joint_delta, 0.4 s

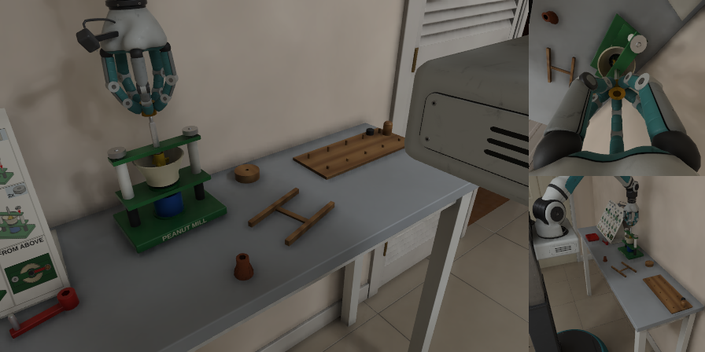R joints -28 45 81 0 54 43, 616 295 1094, 0 0 -100, 96 -27 0, 20, tips 0 -17 146, 16 -6 147, 11 15 146, -11 15 146, -17 -6 147. Torso joints 863. Base. Camera -6 458 1288, 74 -46 -49, -55 -83 -4

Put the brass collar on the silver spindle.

R502505503500493498485t500509496i487505493m494490494r507489493l514502493 B500500500
